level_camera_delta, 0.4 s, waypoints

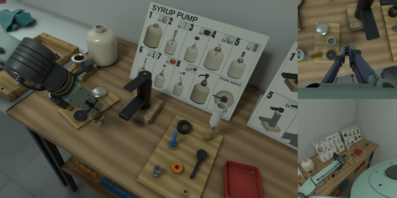R -139 480 411, 29 90 33, 76 -1 -66, 9. Camera 589, 4 73 68, 100 -5 0

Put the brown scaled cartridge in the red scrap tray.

R509406482500504501491
